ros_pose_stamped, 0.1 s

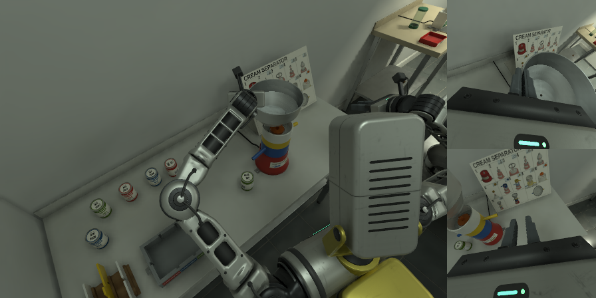R 380 -369 310, 82 0 -57, 0 -100 0, 18. L 576 -40 359, 70 -51 -51, -55 -83 8, 4. Base. Camera 22 306 873, 58 -24 -78, -45 -89 -6
right_pose: {position: {x: 0.3803, y: -0.3692, z: 0.3102}, orientation: {x: 0.886, y: -0.001, z: 0.464, w: 0.002}}
right_gripper: {position: 0.0179}
left_pose: {position: {x: 0.5762, y: -0.0398, z: 0.3593}, orientation: {x: 0.837, y: -0.229, z: 0.464, w: 0.176}}
left_gripper: {position: 0.0037}
base: {forward: 0.0000, left: 0.0000, turn_left: 0.000}

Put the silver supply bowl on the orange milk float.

right_pose: {position: {x: 0.3801, y: -0.3688, z: 0.3102}, orientation: {x: 0.886, y: 0.000, z: 0.465, w: 0.002}}
left_pose: {position: {x: 0.5569, y: -0.0519, z: 0.3501}, orientation: {x: 0.835, y: -0.240, z: 0.456, w: 0.192}}
left_gripper: {position: 0.0000}
